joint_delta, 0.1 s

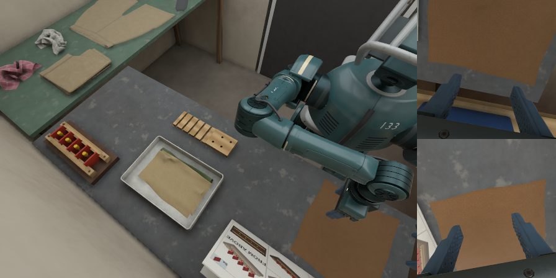R joints 110 7 -85 98 -69 94 2, 348 52 970, 0 0 -100, -100 0 0, 66. L joints 116 63 -92 121 112 -102 -30, 352 250 975, 0 0 -100, -100 1 0, 66. Torso joints 267. Base. Camera 645 -152 1576, -38 -31 -87, -57 82 -4

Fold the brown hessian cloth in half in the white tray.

R498500498502498498501500 L497501498503496503500500 B500500500
